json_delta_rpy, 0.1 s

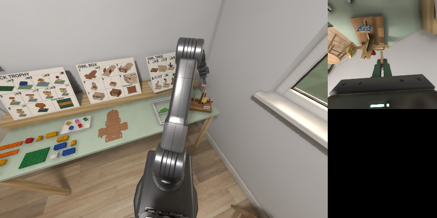R 694 -243 214, -3 -40 -92, 100 -5 0, 6. Base. Camera -88 7 711, 68 7 -73, 10 -100 0

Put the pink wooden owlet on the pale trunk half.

{"arm": {"position": {"x": 0.9, "y": -2.4, "z": -6.0}, "rotation": {"roll": -0.2, "pitch": -0.4, "yaw": -0.2}, "grip": 0.00}}
